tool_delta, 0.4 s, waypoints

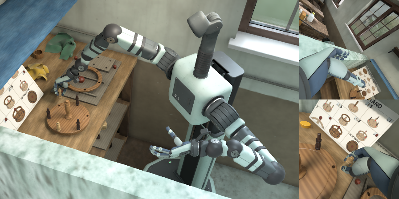R -335 1461 1422, -6 94 -32, -99 -2 12, 10, tips 13 29 104, 20 52 105, 5 52 105, -8 36 47. L 144 1107 879, -80 -10 59, 60 -25 76, 81, tips 13 10 103, 18 -89 104, 3 -89 105, -11 -90 102. Base. Camera 1553, 7 72 70, 100 -9 0

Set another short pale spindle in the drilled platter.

R515501508500500499490t501515495i498491497m500492496r500501500 L500500499500500500500 B500500500
